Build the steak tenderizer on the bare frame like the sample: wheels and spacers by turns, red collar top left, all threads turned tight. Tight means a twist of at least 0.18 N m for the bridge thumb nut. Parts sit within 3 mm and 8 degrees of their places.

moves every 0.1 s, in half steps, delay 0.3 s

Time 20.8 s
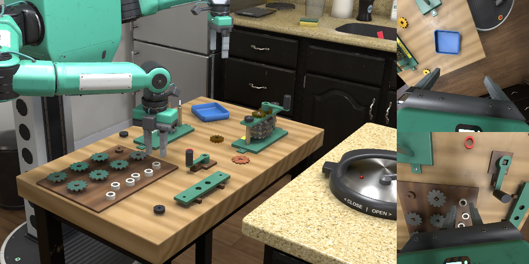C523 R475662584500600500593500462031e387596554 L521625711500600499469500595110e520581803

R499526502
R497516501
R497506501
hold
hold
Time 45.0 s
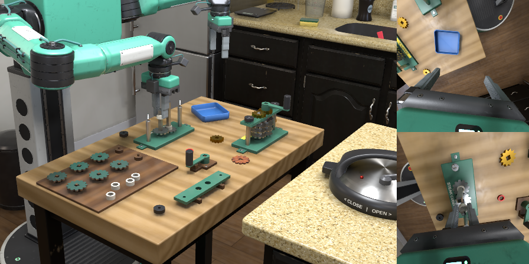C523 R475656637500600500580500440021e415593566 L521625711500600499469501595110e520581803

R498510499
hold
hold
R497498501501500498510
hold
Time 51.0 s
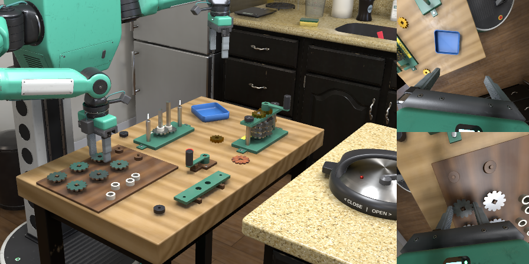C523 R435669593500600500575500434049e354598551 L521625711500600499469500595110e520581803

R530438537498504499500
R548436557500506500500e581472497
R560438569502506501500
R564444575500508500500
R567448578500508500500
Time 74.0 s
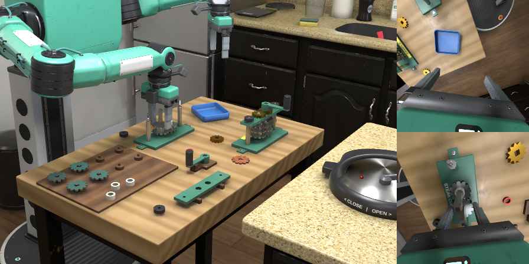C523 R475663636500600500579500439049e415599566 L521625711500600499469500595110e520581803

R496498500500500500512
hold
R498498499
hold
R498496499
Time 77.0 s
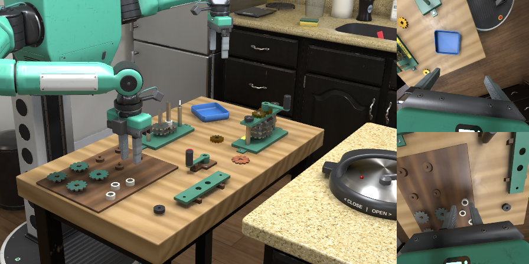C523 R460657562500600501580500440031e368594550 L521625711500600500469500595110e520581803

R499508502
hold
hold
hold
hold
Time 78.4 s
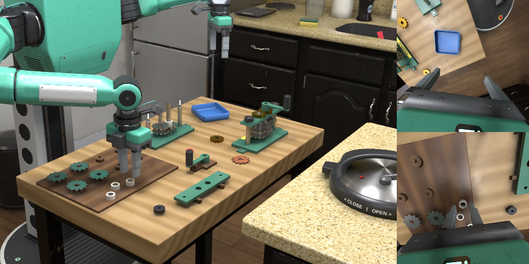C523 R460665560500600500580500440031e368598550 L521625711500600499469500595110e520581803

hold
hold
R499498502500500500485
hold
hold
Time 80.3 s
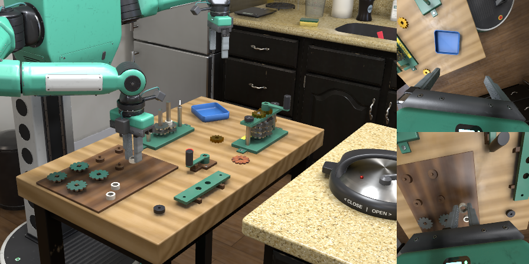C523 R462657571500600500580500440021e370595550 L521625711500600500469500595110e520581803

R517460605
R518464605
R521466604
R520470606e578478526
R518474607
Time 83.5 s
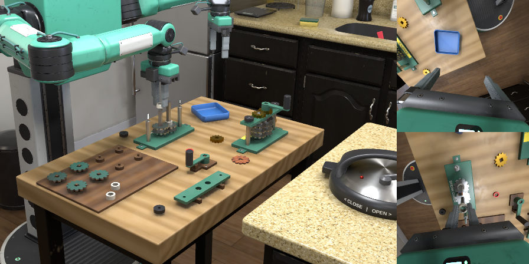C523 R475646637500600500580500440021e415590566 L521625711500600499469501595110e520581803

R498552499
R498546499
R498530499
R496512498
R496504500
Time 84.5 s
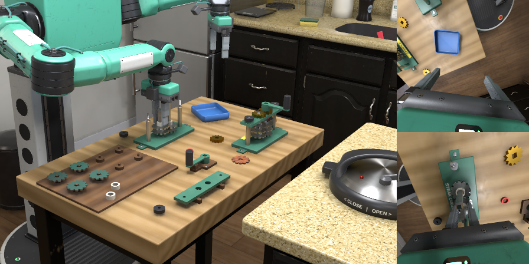C523 R475660637500600500580500440021e415598566 L521625711500600499469501595110e520581803

R498482499
R496464498
R496442500
R496430498501500498530e497458497 Le502498496
R489438491
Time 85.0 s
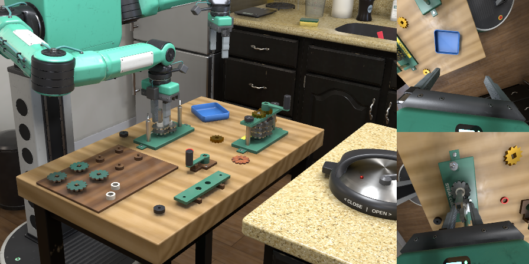C523 R475659636500600500580500440031e415597566 L521625711500600499469500595110e520581803

R477452477500498500500
R456470455
R439480433500496500500
R428490420500496500500
R425498416500496500500
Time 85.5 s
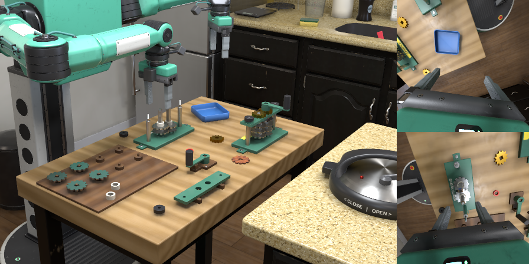C523 R473645634500600500581500441061e412588564 L521625711500600499469501595110e520581803

R423506415500494500500
R424510418499494502500e382506470
R426514419499496502500e385504480 Le503506497
R426518419500496500500
R427522417498496499500
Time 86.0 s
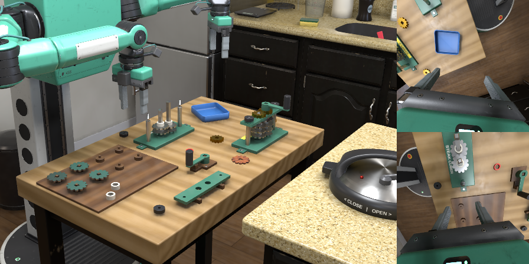C523 R456643614501600500583500444061e385589553 L521625711500600499469501595110e520581803

R427524417497494501500
R427532421
R430538425500496500500
R443540439500496500500
R460542455
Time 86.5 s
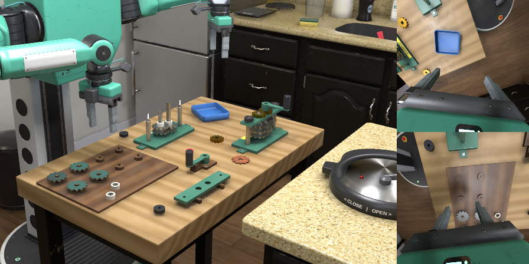C523 R437648592501600500585500448061e353592550 L521625711500600499469501595110e520582803

R480534476
R493526491
R499514502
R499508502
hold
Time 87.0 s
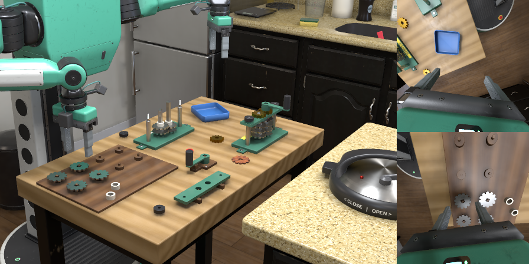C523 R424659578500600500587500450061e334595554 L521625711500600499469500595110e520582803

R497500501
hold
hold
hold
hold
R499498502
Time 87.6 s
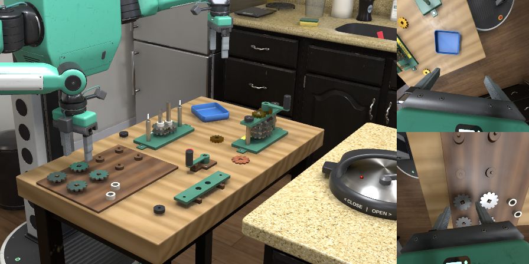C523 R424661578500600500587500450061e334596554 L521625711500600499469500595110e520582803

R501498503
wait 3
R498508504
R498520504e505500498
R498530504
R499530502
R499524502
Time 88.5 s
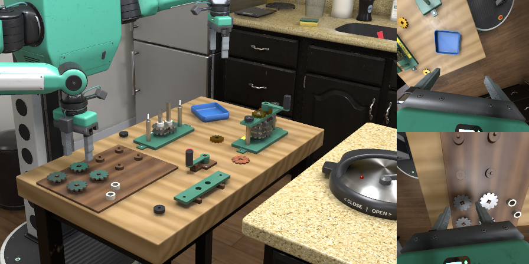C523 R424662578500600500586500450061e335596554 L521625711500600499469500595110e520582803

R499516502
hold
hold
hold
R500498500500500500482
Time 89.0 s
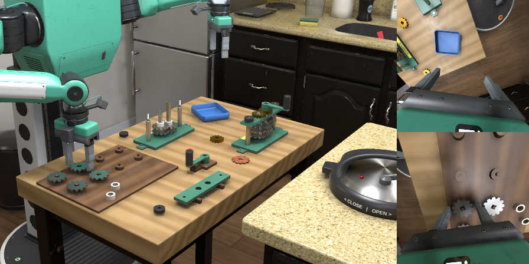C523 R424669578500600500587500450061e336597553 L521625711500600499469500595110e520582803

hold
hold
R497500501
hold
R497500501500500500492
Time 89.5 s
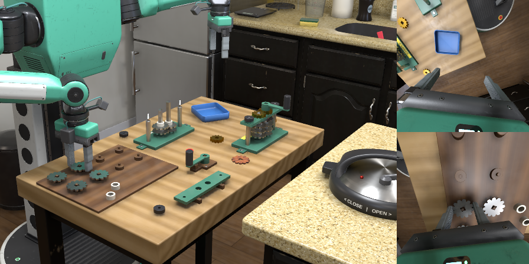C523 R424669578500600500587500450049e336598553 L521625711500600499469500595110e520582803

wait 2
R497484501
R500468504500502500500
R512454518500504500500
R526448535500506500500
R543446553500508500500
R554448566500510500500e587484485
R562452574500512500500e601482486
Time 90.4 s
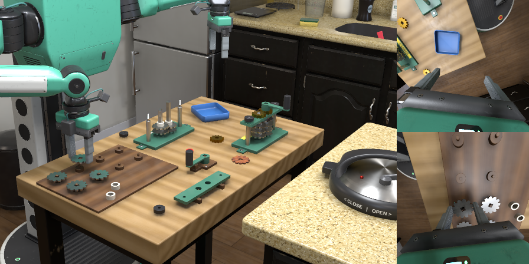C523 R426662581500600500586500448049e337596553 L521625711500600500469500595110e520582803

R565456577500512500500e610482492 Le501498498
R564460579500512500500
R566460580501514498500
R567464578501514498500
R565468577500512500500
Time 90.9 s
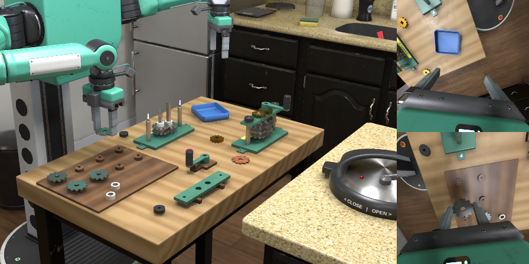C523 R441650599500600500580500440049e359592550 L521625711500600500469500595110e520582803

R566470580500512500500e611480525
R565472582501514498500e611480536
R568476581501514498500e605480540
R568480581503514499500
R566484580502514501500
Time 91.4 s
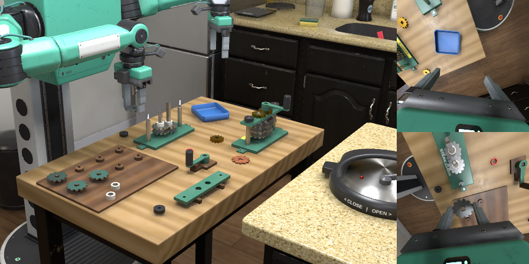C523 R460641619500600500572500431049e390588554 L521625711500600500469500595110e520581803

R563492577500512500500
R550504562501510498500
R534514543501508498500
R516520520
R504520506
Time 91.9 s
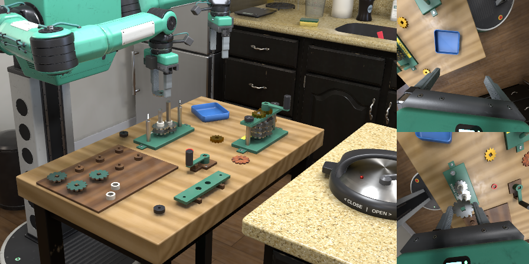C523 R478638640499600500563500422049e417584567 L521625711500600499469500595110e520582803

R497514501
R498506499
R498500499
hold
hold
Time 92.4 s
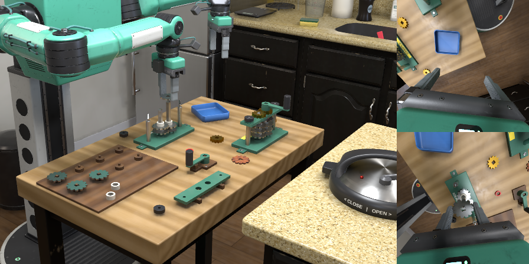C523 R481642644500600500561500421049e423587572 L521625711500600499470500595110e520581803

hold
hold
R496498498
R494498498
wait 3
R500506500
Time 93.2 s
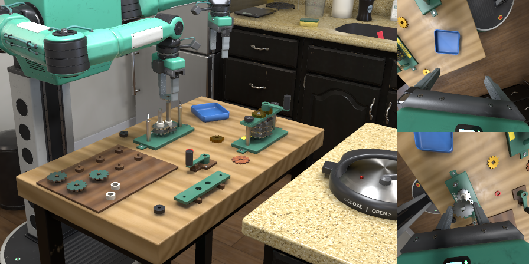C523 R481643644500600500561500421049e423587572 L521625711500600499469501595110e520582803

R500514500
R500518500
R498520499
R496530500501498498500
R497542501
R498554499500500500500
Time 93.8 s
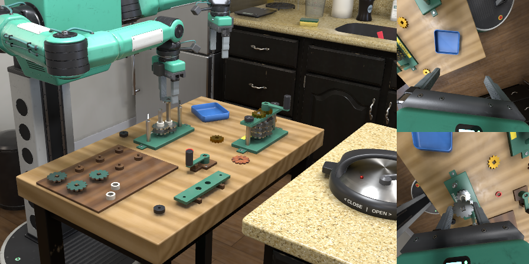C523 R481645644500600500561500421049e423589572 L521625711500600499469500595110e520582803

R498558499
R497546501
R497528501
R497512501
hold
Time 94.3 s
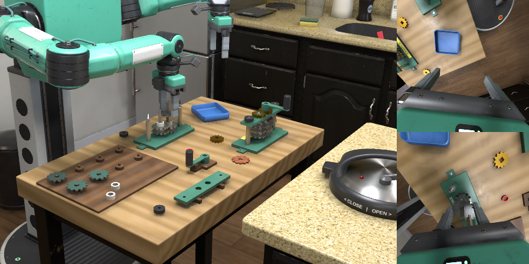C523 R481657644500600500561500421049e423595572 L521625711500600499469500595110e520582803

hold
R498498499500500500512
hold
hold
hold
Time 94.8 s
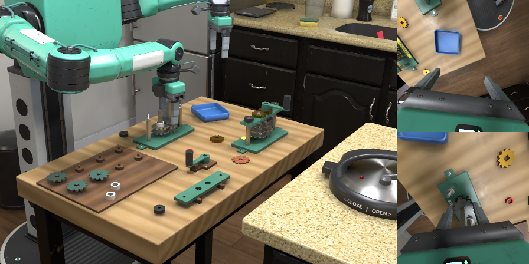C523 R481661644500600500561500421049e423598572 L521625711500600499469501595110e520582803

R496496500
R496482500
R496464498
R498436499
R496412498
R495394496
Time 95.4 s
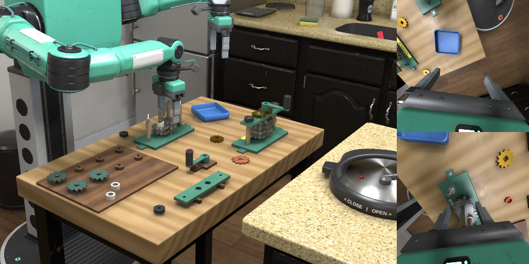C523 R481659644500600500561500421061e423597572 L521625711500600499469500595110e520582803

R493392491e491440496
R490392483e483438493
R489392476
R484396465
R481402453
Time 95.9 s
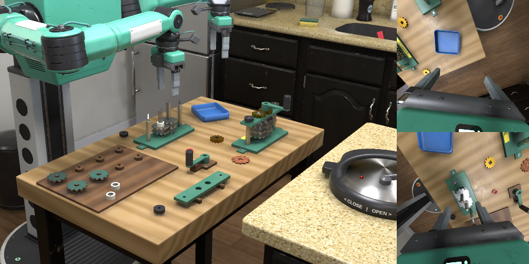C523 R481635643500600500561500421061e422585571 L521625711500600499469501595110e520581803

R476410440
R472420427e442464473
R468436417e428452474
R465446407498500499470e421462471
R463464402e426488471
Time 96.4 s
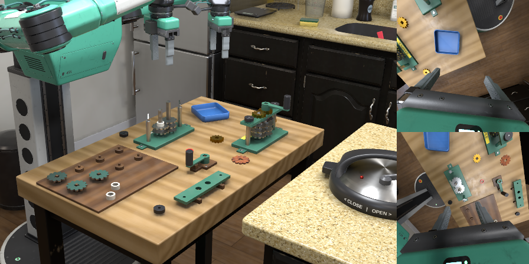C523 R477609631500600500561500421061e413571567 L521625711500600499469501595110e520581803

R463478398e426506469
R464496396e421494475
R464508396e422498478
R462522399e429518479
R465534403e438536478
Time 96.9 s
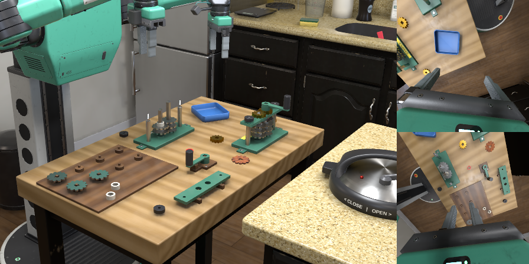C523 R468599606500600500562500421031e393565559 L521625711500600499469501595110e520582803

R468548406e441536481
R469556409
R470566418
R473574426
R476582433
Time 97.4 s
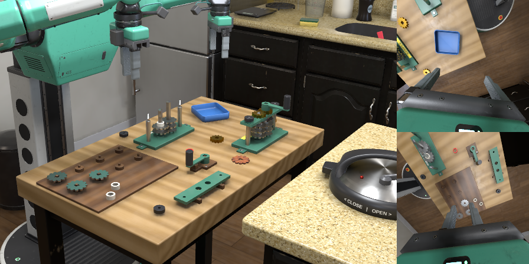C523 R460608579500600500562500421031e373570553 L521625711500600499469501595110e520581803

R479588441
R482594451
R485600459
R489602469
R492600477
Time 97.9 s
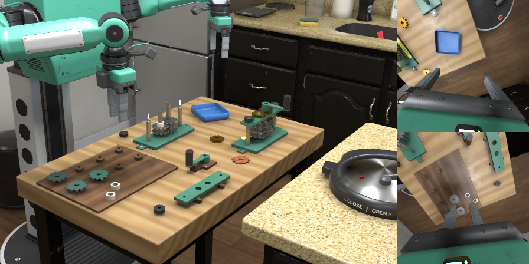C523 R453629561500600500562500421031e362581551 L521625711500600499469500595110e520582803

R495588487
R498570495
R498548499
R497530501
R499516502
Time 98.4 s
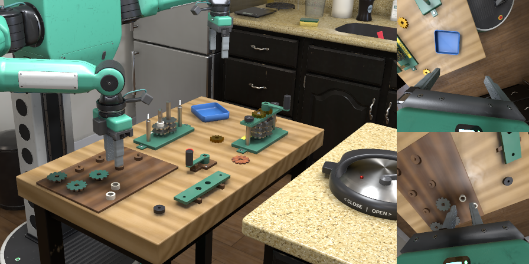C523 R451655554500600500562500421031e358591550 L521625711500600499469500595110e520582803

R499508502
hold
hold
hold
hold
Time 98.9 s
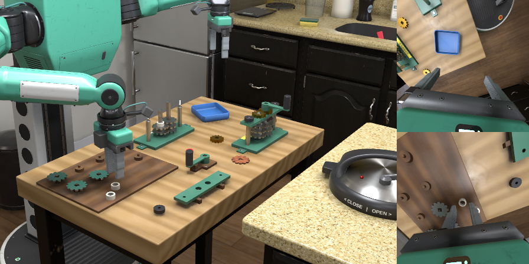C523 R451661554500600500562500421031e359595550 L521625711500600499469500595110e520582803

hold
R499498502
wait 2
R499498502
hold
R499500502
R497510501
R496522500
R496530498
R497534501
R499528502
R499516502
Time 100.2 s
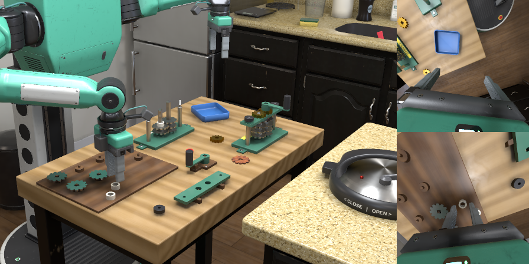C523 R451665554500600500562500421031e359596550 L521625711500600499469500595110e520582803

R499508502
hold
hold
R497498501500500500485
hold
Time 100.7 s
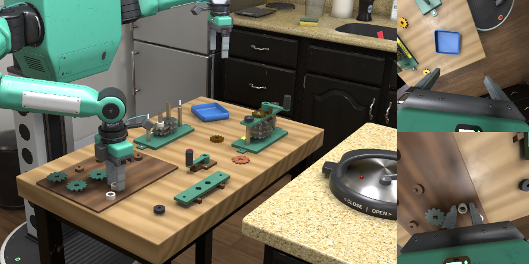C523 R451670555500600500562500421031e359598550 L521625711500600499469500595110e520582803

hold
hold
R500498500500500500493
R500498500500500500504
hold
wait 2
